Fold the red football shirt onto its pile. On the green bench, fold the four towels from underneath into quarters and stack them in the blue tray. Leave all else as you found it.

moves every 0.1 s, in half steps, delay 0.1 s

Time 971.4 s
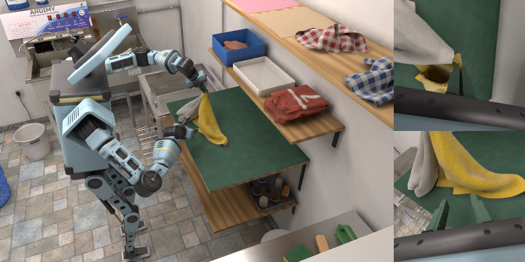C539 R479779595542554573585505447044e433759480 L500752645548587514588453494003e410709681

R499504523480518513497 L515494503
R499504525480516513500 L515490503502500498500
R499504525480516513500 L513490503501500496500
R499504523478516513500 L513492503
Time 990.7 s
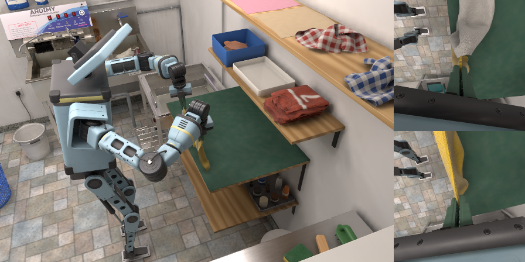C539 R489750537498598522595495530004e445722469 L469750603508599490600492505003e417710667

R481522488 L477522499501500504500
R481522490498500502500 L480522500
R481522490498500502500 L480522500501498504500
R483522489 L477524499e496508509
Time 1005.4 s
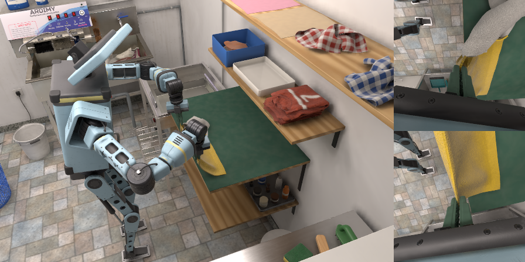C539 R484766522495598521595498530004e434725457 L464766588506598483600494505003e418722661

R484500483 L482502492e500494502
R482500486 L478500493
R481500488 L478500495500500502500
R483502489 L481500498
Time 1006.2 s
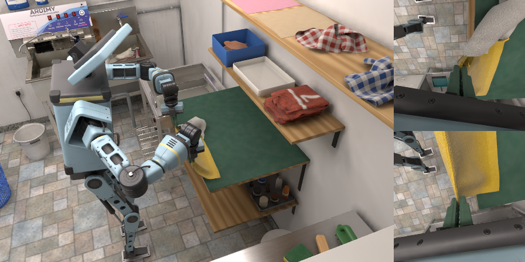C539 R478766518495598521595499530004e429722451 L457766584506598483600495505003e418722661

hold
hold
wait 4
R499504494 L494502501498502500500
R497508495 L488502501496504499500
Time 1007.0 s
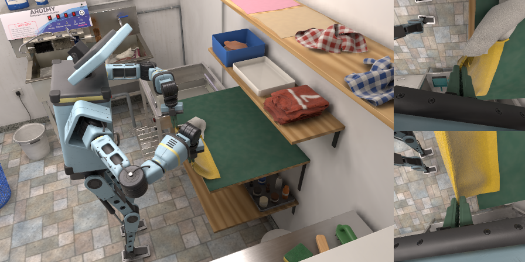C539 R478766518495598521595499530004e429722451 L457766584506598482600495505003e418722661

R499514496 L488506501493504497500
R506520499496502501500 L492510502491504498500
R512522499497502503500 L499516504494504499500
R516522500497500505500 L506518507
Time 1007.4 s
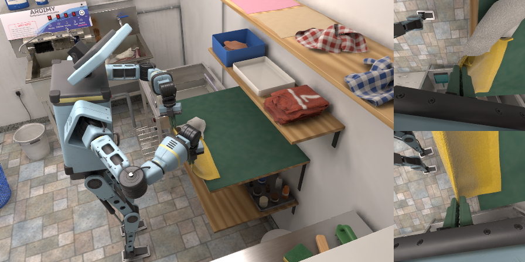C539 R478769518494598520595500530004e428723451 L455768583507597476600493503003e417725664

R518520500497500505500 L510520508500500502500
R516520500495500505500 L514518509501500504500
R518518500495500507500 L517518511499500506500
R519518502495502507500 L519516510499500506500
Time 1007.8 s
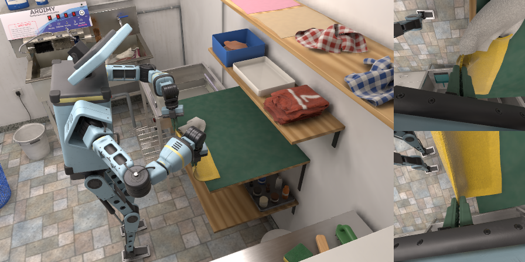C539 R481773519490598519595504530004e431726455 L458771584506597476600495503003e416727664

R519518502495502505500 L519516510499500506500
R518516500495500505500 L519516512
R519516502495500507500 L519516512499502504500
R521516501495500507500 L521514512499500506500
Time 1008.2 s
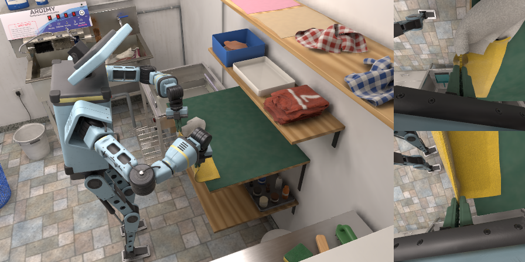C539 R485777520485597518595509530004e435729459 L462775586503597475600498503003e417729662

R521518501495500507500 L521514512499500506500
R519518502495500507500 L521514510499500506500
R519516502495500507500 L519516510499500506500
R521516501495500507500 L519516512499500506500
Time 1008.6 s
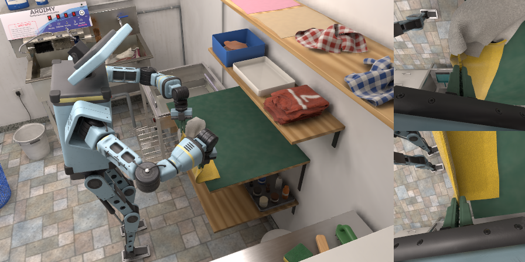C539 R488780522480597516594515530004e439731464 L467778587499596473600502503003e417730660

R521516501495502507500 L521514512499500506500
R519516502495502507500 L521514510
R519516502495500507500 L521512510499502506500
R519516502495500507500 L521512512
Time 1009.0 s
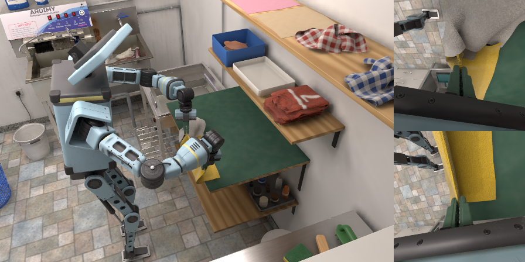C539 R492783523475596515593520529004e443733470 L471781588495596472600506502003e418731657

R519516502495500507500 L523512511499500506500
R519516502495500507500 L523514511
R521516501495500505500 L521514510499500506500
R521514501495500505500 L521514512499500506500
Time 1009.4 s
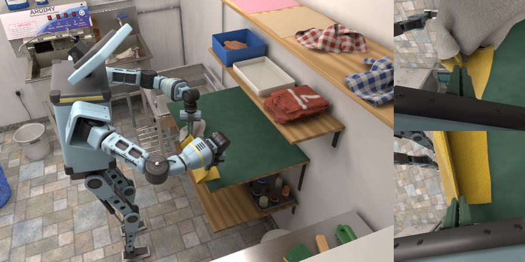C539 R496787524470594513592526529004e447734476 L476784590491595471600510502003e419731652

R519514502495500507500 L523512511
R519514504495500507500 L523512511501500504500
R521514503497500505500 L523512511499500504500
R519514502497500505500 L523512511
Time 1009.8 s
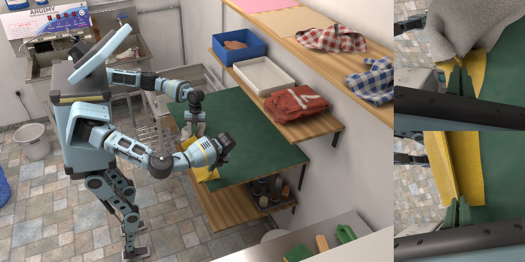C539 R500789525465593512591530529004e450734484 L481786591488595471599513502003e420730646

R515512501495500505500 L519508510500500502500
R510508500 L512506508
R506504499 L506502507500500502500
hold
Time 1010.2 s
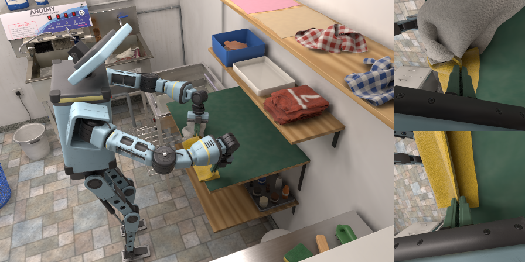C539 R503792526463592510590533528004e453734490 L484788592487595470599514502003e421729639

R502502498498500502500
hold
hold
hold
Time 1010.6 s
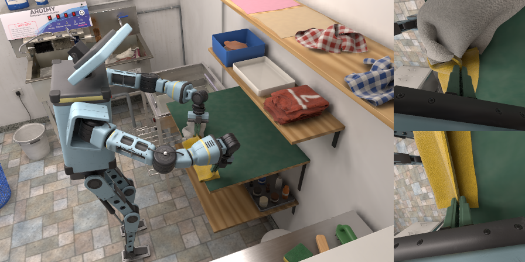C539 R503792526462592511590534528004e453734491 L484788592487594470599515502003e421729639

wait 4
R504502499 L506502507502500498500
R508504500 L512504510501500494500
R510506500497500503500 L515506511500500492500
R511506502 L513506513502500489500
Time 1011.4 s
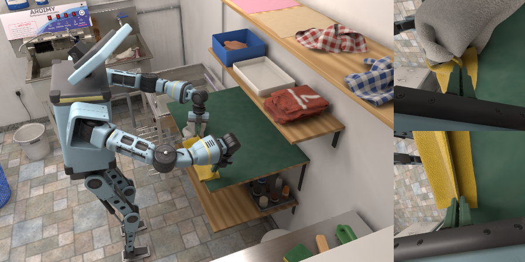C539 R504792526462592511590534528004e453734492 L485789592489595470599512502003e421729639

R511504502 L513506513502500489500
R508504500497500503500 L513504511502498491500
R508506498 L513504511502498491500
R508506500 L515504513502500491500
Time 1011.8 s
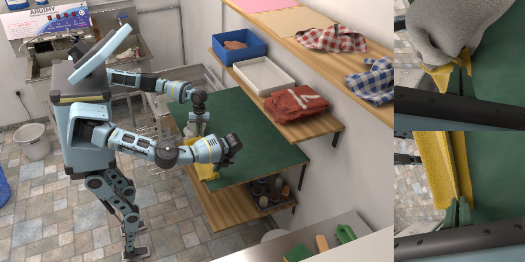C539 R506793527460591510589536528004e455733498 L488790594496595470600505502003e420730641

L508504510501500494500
L504502507
hold
hold
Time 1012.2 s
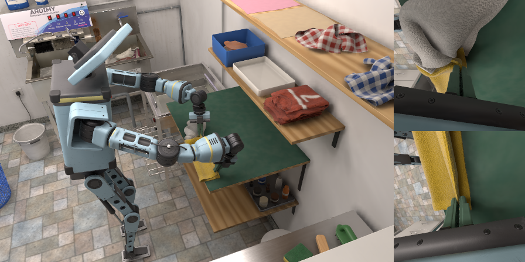C539 R507794528460591510589536528004e456733500 L490790595500596471600501503003e420731643

R505500497498500502510 L505500505501500496511
R510498498498500502524 L510500506502500491524e500494510
R513494501 L512500508504500491500e500492508
R514492507498500498522 L515496501504500491519e502494502
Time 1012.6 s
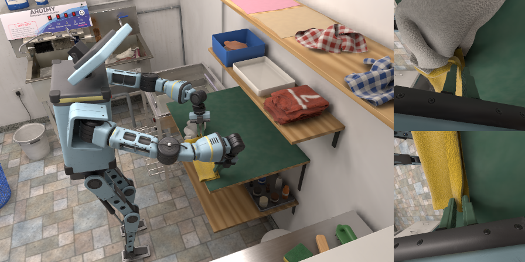C539 R508794527459591510589537528020e457732503 L491791595503596471600498503019e420730644

R515496505 L514500499503500493500
R513496503 L512498499501500496500
R509494504 L508498500
R502496502 L502498502500500498500
